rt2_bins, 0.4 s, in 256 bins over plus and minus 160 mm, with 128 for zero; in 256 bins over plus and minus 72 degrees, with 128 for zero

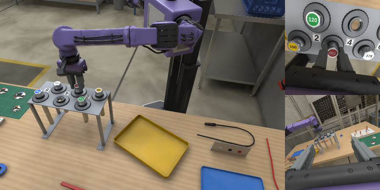R 452 -349 441, 54 84 -7, 82 -55 -18, 94. L 604 277 250, 0 0 -100, 80 -60 -1, 26. Camera 608 949 780, -30 -67 -68, -92 38 3

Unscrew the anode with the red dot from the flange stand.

0 128 128 128 128 128 128 0 128 128 128 127 128 213 210
